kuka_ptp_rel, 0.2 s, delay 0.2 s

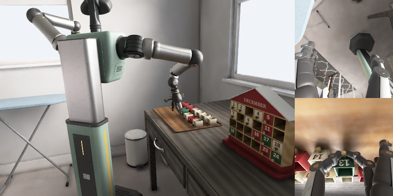R joints 68 59 -94 103 -72 -28 95, 470 -368 823, 11 -17 -98, 79 61 -2, 7, tips 0 -13 145, 23 86 142, 0 11 146, -23 83 143. L joints 8 132 0 125 -70 39 -141, 360 431 1196, 0 0 -100, 0 -100 0, 126, tips 0 76 145, 23 -74 147, 0 -74 147, -23 -74 147. Torso joints 794. Base. Camera -940 -756 1303, 88 41 -24, 40 -91 -5

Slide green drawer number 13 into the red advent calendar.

R: PTP_REL {A1 3.17, A2 6.31, A3 -3.23, A4 7.04, A5 0.44, A6 -0.63, A7 0.02}
R: GRIP(0.0)
L: PTP_REL {A1 -0.03, A2 -0.04, A3 0.01, A4 0.07, A5 0.04, A6 -0.08, A7 0.09}
